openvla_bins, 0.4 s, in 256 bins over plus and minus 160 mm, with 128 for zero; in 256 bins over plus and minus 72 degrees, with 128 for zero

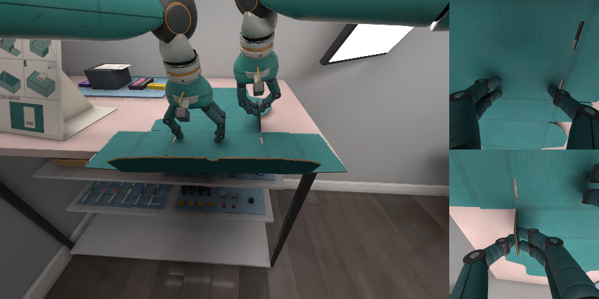R 76 -106 442, 12 53 84, -99 8 9, 0, tips 0 -19 144, 12 -4 144, -12 -3 144. L -63 -37 416, 5 64 77, -100 -1 7, 76, tips 0 48 145, 12 -45 146, -12 -45 146. Base. Head 0 38. Camera 1047, 0 -79 -61

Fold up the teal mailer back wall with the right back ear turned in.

127 136 114 156 131 126 0 128 129 128 128 128 128 128 128 128 128 128 128 128 128 128 171 128 127 129 128 128 128 128 128 128 128 128 128 128 128
